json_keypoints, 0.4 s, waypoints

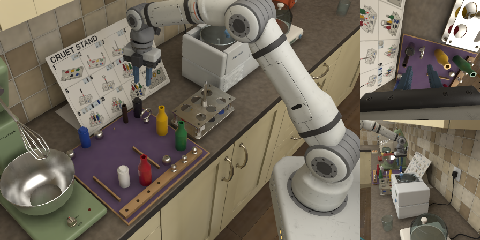R 575 -362 188, 3 10 -99, -93 37 1, 32. Base. Camera 450 650 1011, 0 -71 -70, -100 -1 1
{"arm": {"points": [571.9, -373.8, 307.3, 599.3, -371.4, 187.6, 551.0, -352.1, 188.2]}, "base": [0.0, 0.0, 0.000]}

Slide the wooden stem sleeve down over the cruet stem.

{"arm": {"points": [643.9, -348.4, 254.9, 668.4, -353.3, 134.6, 616.9, -342.1, 135.2]}, "base": [0.1, 0.0, 0.000]}
